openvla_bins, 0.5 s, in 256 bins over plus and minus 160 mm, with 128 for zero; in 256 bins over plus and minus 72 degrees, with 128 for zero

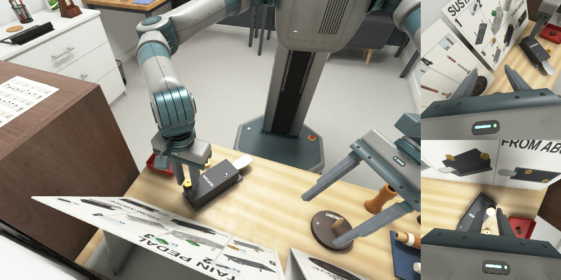R -60 115 611, 3 68 73, -92 -27 29, 34. L 210 142 415, -58 69 43, -33 -69 65, 80. Base. Camera 590, -3 -68 -73

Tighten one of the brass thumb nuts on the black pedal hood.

128 129 128 125 56 50 67 128 128 128 128 128 128 160 128 128 128
